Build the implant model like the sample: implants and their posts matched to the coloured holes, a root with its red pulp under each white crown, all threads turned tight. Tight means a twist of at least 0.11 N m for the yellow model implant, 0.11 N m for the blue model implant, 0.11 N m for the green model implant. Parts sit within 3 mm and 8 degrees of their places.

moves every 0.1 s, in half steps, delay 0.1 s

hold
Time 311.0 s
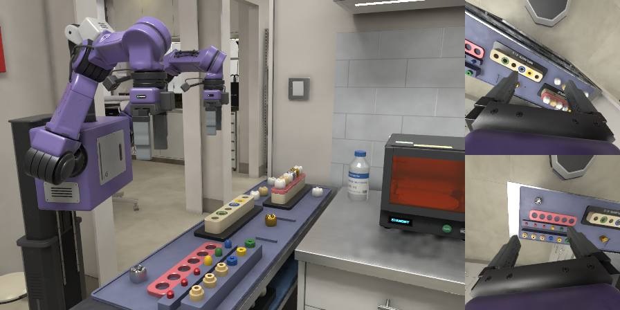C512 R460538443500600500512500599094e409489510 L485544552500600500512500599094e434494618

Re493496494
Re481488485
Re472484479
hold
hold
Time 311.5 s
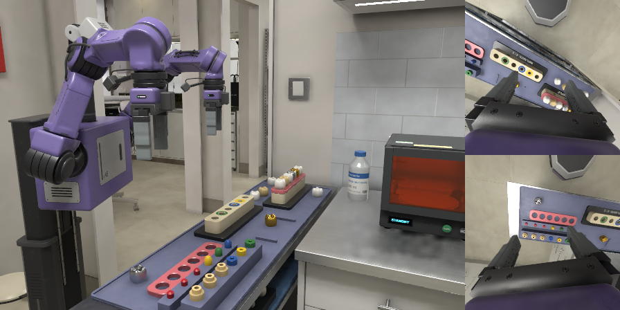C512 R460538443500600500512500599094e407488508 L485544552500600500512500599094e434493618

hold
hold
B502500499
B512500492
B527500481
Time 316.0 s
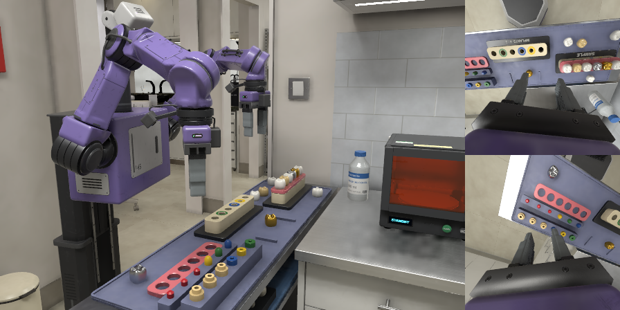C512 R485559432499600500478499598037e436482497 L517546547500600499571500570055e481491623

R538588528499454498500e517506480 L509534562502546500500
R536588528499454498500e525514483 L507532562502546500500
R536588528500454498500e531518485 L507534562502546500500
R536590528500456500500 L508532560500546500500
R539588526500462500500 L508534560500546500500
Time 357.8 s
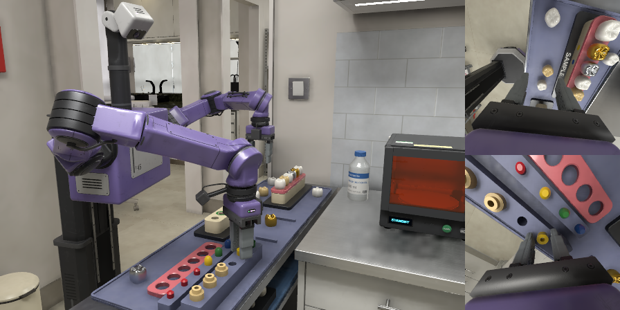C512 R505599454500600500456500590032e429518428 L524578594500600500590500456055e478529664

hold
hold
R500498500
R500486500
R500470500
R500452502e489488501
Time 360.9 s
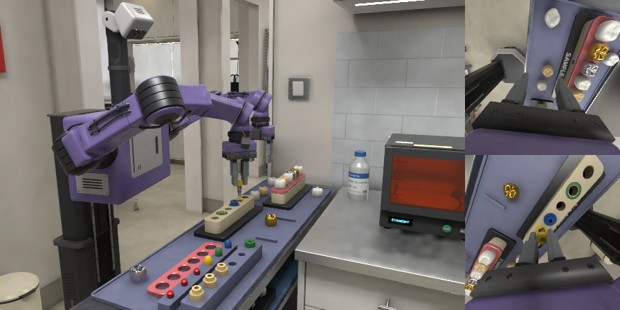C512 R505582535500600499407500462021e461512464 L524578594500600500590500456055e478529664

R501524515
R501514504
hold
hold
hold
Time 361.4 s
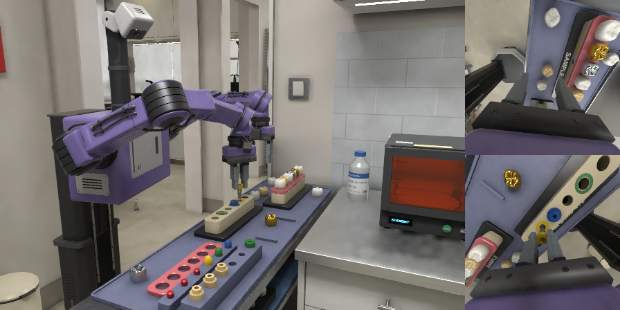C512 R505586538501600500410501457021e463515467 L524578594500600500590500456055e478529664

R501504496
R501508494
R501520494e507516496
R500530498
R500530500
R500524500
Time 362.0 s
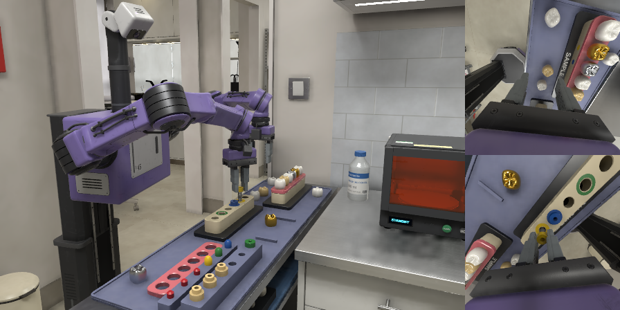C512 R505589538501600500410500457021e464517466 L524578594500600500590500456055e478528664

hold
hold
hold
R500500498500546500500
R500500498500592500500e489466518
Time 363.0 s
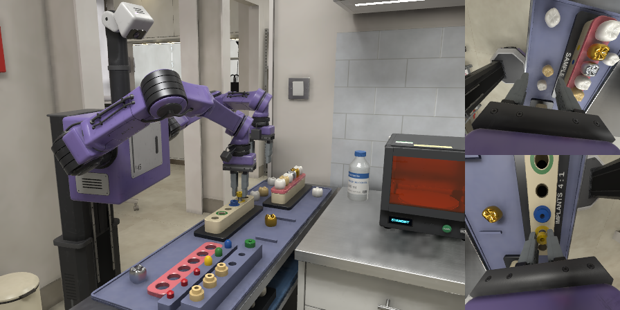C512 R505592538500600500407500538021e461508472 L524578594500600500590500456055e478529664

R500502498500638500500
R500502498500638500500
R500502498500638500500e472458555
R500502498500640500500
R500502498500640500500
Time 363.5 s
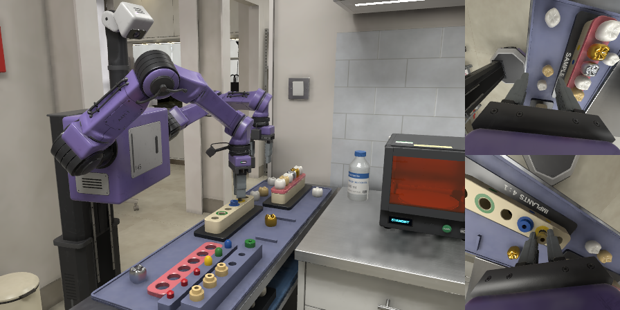C512 R505592538500600500497500600021e454496485 L524578594500600500590500456055e478529664

R500502498500638500500e470468563
R500502498500638500500
R500502498500638500500e475482551
R500502498500632500500e483490535
R500500498498592500500
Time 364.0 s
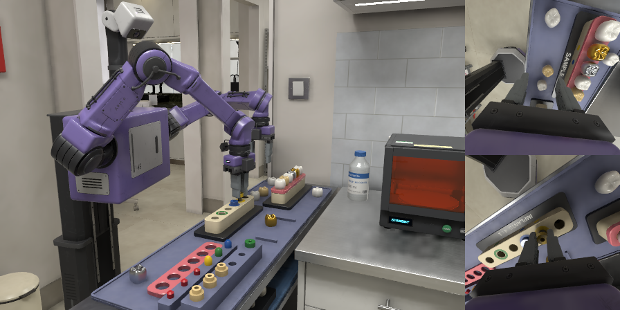C512 R505592538500600501584500554021e448491496 L524578594500600500590500456055e478529664

R501500496500548500500
hold
hold
hold
R500500498500500500500
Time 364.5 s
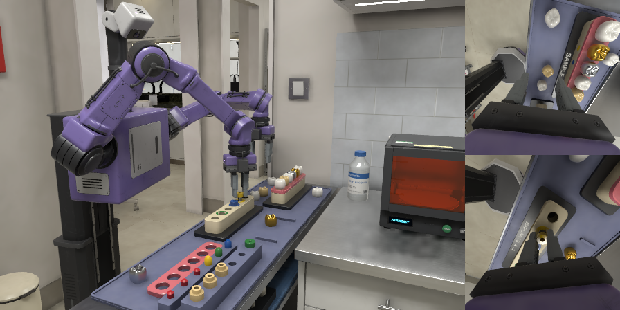C512 R505592538500600501597500525021e448490498 L524578594500600500590500456055e478529664

hold
hold
hold
R500500498498452500510
R500500498498408500508
R500500498500376500500e531522442
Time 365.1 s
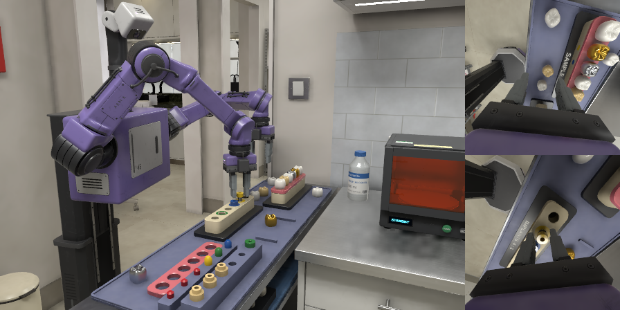C512 R505592538500600500589500545029e449491495 L524578594500600500590500456055e478529664

R500500498500370502500
R500500500500368500500
R500500500500368500500e531536442
R498500500500368500500
R500500498500368500500e530544444
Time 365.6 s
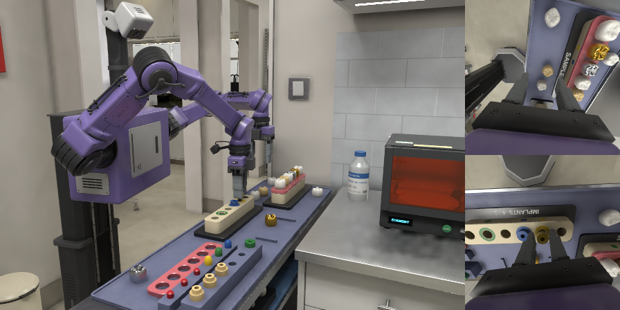C512 R505592538500600500511500599029e456498482 L524578594500600500590500456055e478529664

R500498498500368500500
R500498500500370500500e527550451
R500498500500370500500
R500500500500370500500
R500500500500368500500e521552464
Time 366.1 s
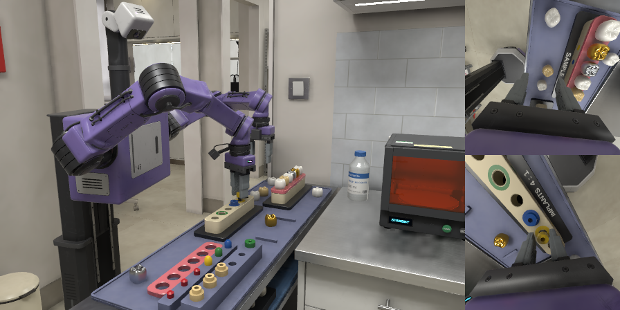C512 R505592538500600500430500571029e460506474 L524578594500600500590500456055e478529664

R500500500500368500500
R500500500500368500500e520556470
R500500500500368500500
R500500500500368500500e516558475
R500500500500368500500
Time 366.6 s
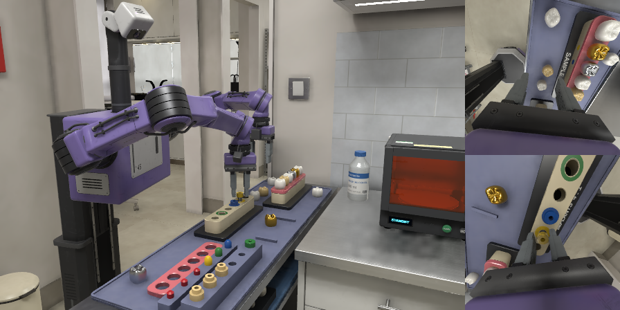C512 R505592538500600500402500480029e464517467 L524578594500600500590500456055e478529664

R500500500500368500500e513556481
R500500500500368500500
R498500500500370500500e511556488
R500500500500370500500
R500500500500368500500
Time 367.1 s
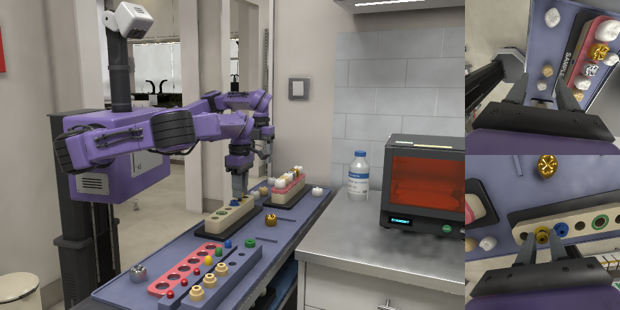C512 R505592538500600500472500404029e468531463 L524578594500600500590500456055e478529664

R500498500500368500500e506552493
R498498500502368500500
R498500500502376500500e505556497
R500500500500412500500
hold
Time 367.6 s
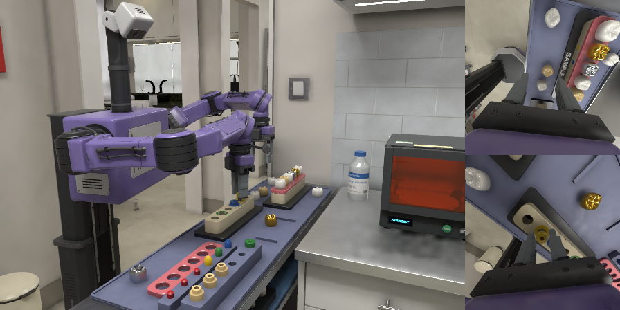C512 R505592538500600500555500417029e469540462 L524578594500600500590500456055e478529664

hold
R500500500500498500500
hold
hold
R500500500500546500471
R500500500500592500500e498466501
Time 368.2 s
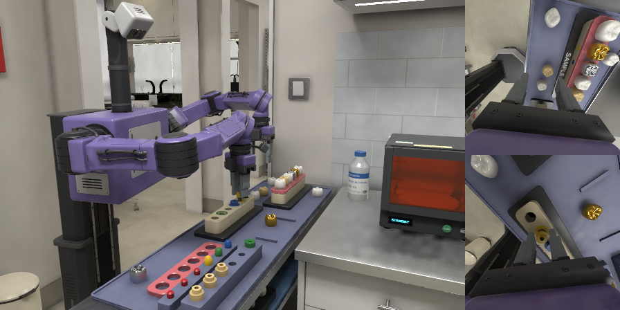C512 R505592538500600500565500424029e469543462 L524578594500600500590500456055e478529664

R500500498500628498500
R500500498500638498500e493446502
R500500498500640500500
R500500498500640500500e492444508
R500500498500640500500
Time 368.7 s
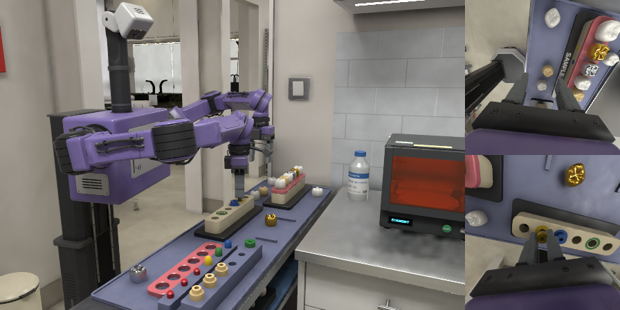C512 R505592538500600501476501403021e467530463 L524578594500600500590500456055e478529664

R500500498498638500500e490446514
R500500498498638500500
R500500498500638500500e487446519
R500500498500640500500
R500500498500640502500e484446525
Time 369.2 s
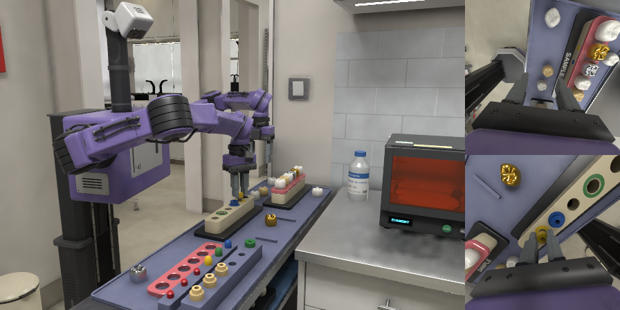C512 R505592538501600500404501471021e465518466 L524578594500600500590500456055e478529664

R500500498500640502500
R500500498500638502500e482446533
R500500498498638500500
R499500498498638500500e478448540
R499500498498640500500
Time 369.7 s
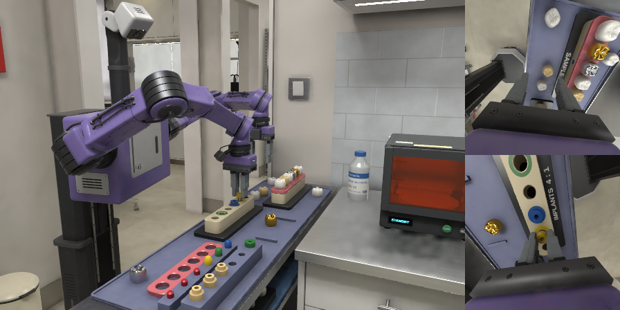C512 R505592538500600500420500561021e461509472 L524578594500600500590500456055e478528664

R499500498500640502500
R499500498500638502500e473454551
R499500498500638500500
R499500498500638500500e472462555
R499500498500640500500
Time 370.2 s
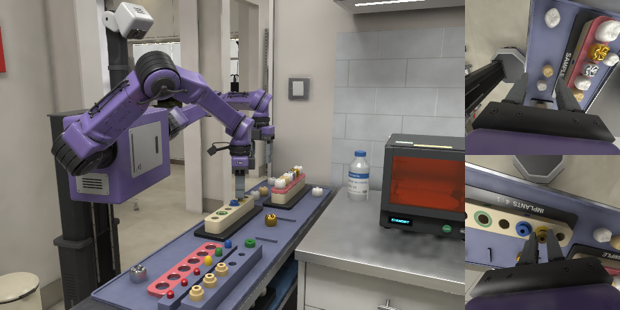C512 R505592538500600500512500599021e456498482 L524578594500600500590500456055e478529664

R499500498500640500500e471470561
R499500498498638500500
R500500498498638500500e471480559
R500500498498638500500e478486548
R500500498500638500500e481490543
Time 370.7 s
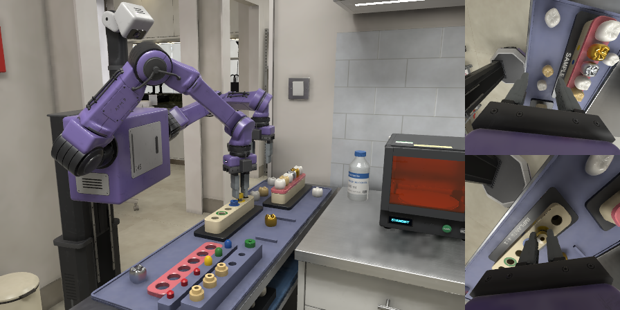C512 R505592538500600500596500529021e448491497 L524578594500600500590500456055e478529664

R500500498500630500500e486492534
R500500498500592500500
R500500498498548500500
hold
hold
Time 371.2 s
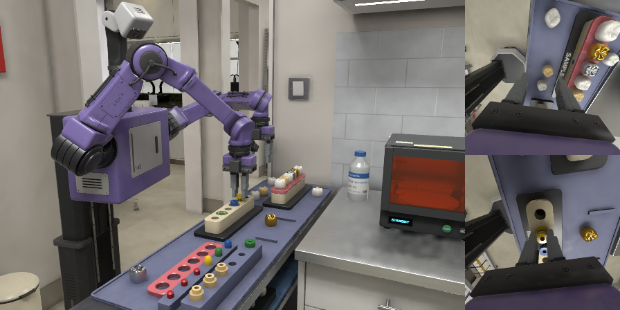C512 R505593538500600501592500460021e446490502 L524578594500600500590500456055e478528664

hold
R500500498500454500510e513506472
R500500498500408500509
R500500498500372500500
R500500500500364500500e532524436
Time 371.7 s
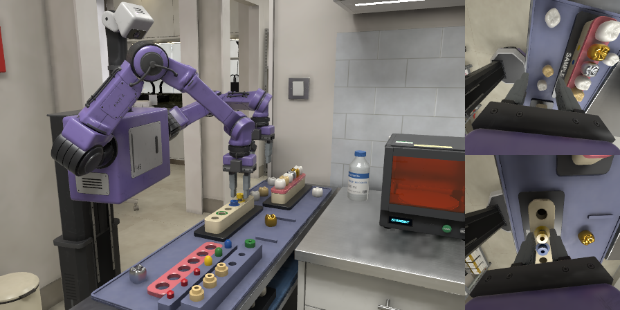C512 R505593538500600500598500479030e447490498 L524578594500600500590500456055e478529664

R500500500500362500500
R500498502500364500500e534534436
R500498500500364500500
R500500500500364500500e531540442
R500500498500364500500
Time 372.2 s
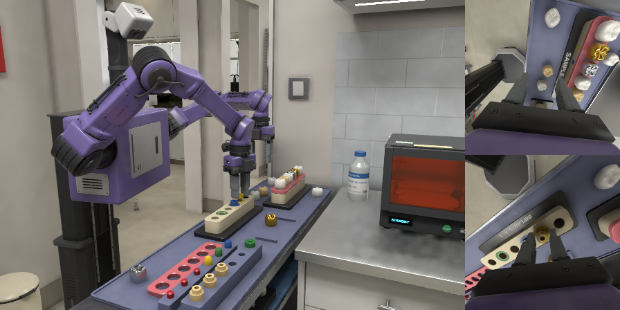C512 R505592538500600500561500580030e456498483 L524578594500600500590500456055e478529664

R500500498500364500500e529546448
R500500500500364500500
R500500500500364500500e526552455
R500500500500364500500
R500498500500364500500e522556462
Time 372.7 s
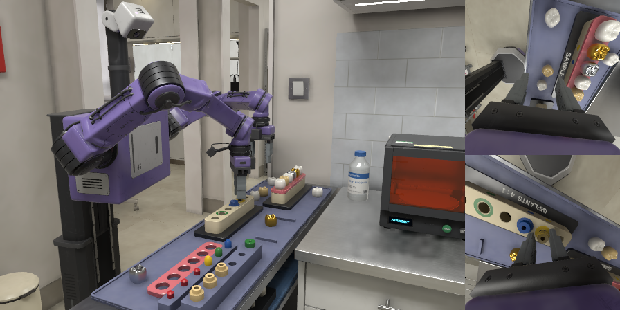C512 R505592538500600500463500593030e461508472 L524578594500600500590500456055e478529664

R500498500500364500500
R500500500500364500500e520558468
R498500500500364500500
R500500500500364498500e516558475
R500500500500364498500
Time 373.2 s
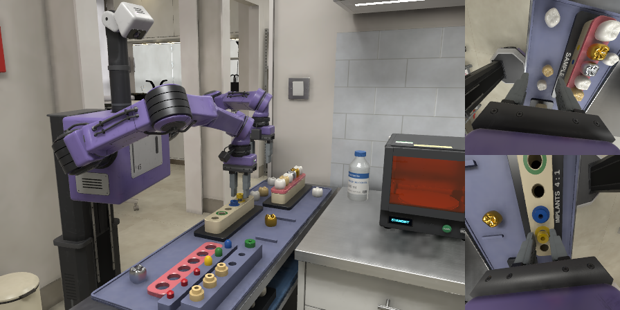C512 R505592538500600500404500527030e465518467 L524578594500600500590500456055e478528664

R500500500500364500500e513558483
R498500500500364500500
R500500500500364500500e511558488
R500500500500364500500
R500500500500364500500e508556494
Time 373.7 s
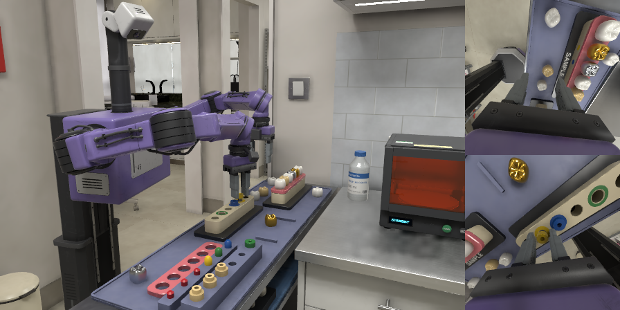C512 R505592538500600500434500425030e468532463 L524578594500600500590500456055e478528664

R500500500500362500500
R500500500500362500500e506558500
R500498500500364498500
R498500500500372500500e504556499
R498500500500410500500
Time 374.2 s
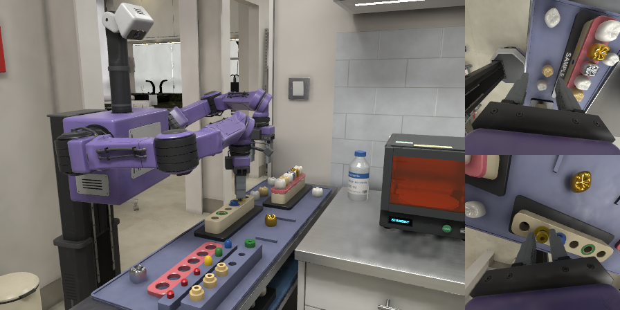C512 R505592538500600500531500405030e469544462 L524578594500600500590500456055e478529664

R500500500500452500500
hold
hold
hold
R498500500500548500471
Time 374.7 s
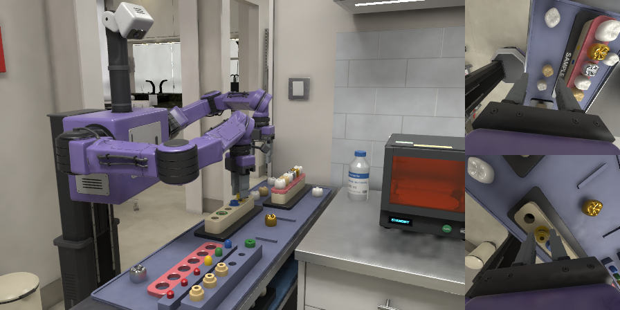C512 R505592538500600500558500419030e469547462 L524578594500600500590500456055e478529664

R498500500500594500500e497464495
R500500498500628500500
R500500498500636500500e496446501
R500500498500640500500
R500500498500640500500e493448502
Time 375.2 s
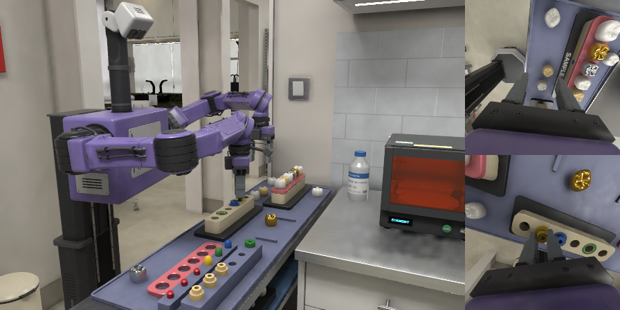C512 R505592538500600500488500401021e468537462 L524578594500600500590500456055e478529664

R500500498500640500500
R500500498500638500500e492448508
R500500498500638500500
R500500498500640502500e490444516
R500500498500640502500
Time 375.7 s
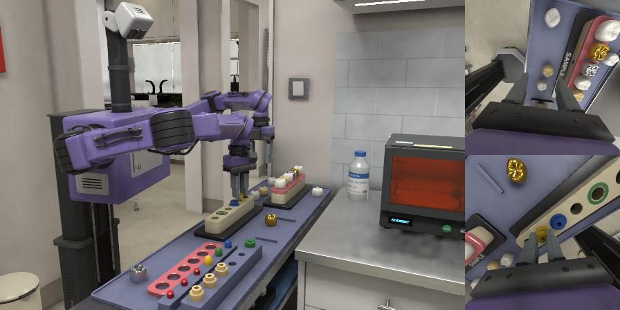C512 R505592538500600501413501451021e467528463 L524578594500600500590500456055e478529664

R500500498498640501500e486444521
R500500498498638500500
R500500498498638500500e483446527
R500500498500640500500
R500500498500640500500e479446534
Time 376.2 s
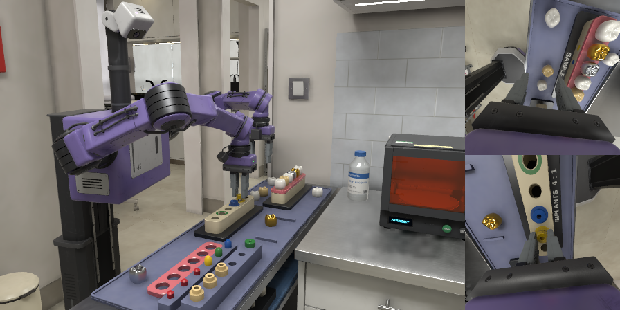C512 R505592538500600500414500550021e464515468 L524578594500600500590500456055e478529664

R500500498500640500500
R500500498500638500500e477448542
R500500498500638502500
R500502498500638502500e476454548
R500502498500640500500
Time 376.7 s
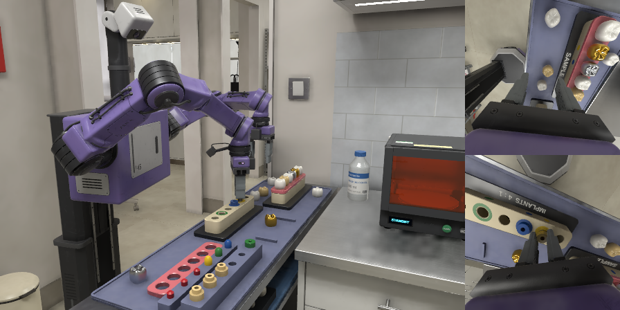C512 R505593538500600500500500600021e459503476 L524578594500600500590500456055e478529664

R500502498498640500500e470458554
R500502498498638500500
R500502498498638500500
R500502498498638500500e468470564
R500502498498640500500
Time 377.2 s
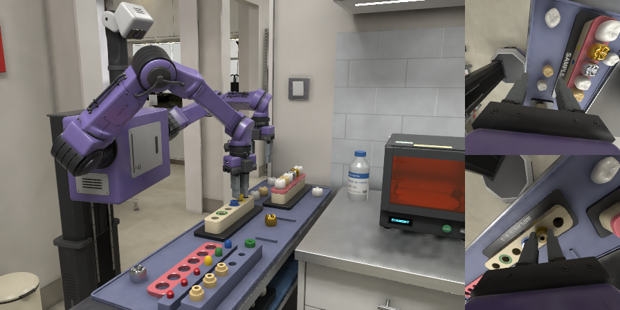C512 R505593538500600501591500541021e451493491 L524578594500600500590500456055e478529664

R500502498498638500500
R500502498500632500500e474484555
R500500498500592500500
R500500498500548500500
hold
